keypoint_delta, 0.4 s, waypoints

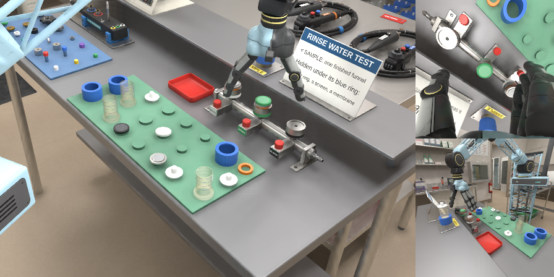R 169 639 1060, 0 100 0, -98 0 20, 152, tips 0 -91 177, 30 91 178, 0 90 178, -30 90 180. Camera 1626, 2 60 80, 100 -4 0

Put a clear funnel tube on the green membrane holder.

R487501473484501504510498498t500510499i500487500m500489500r500490498
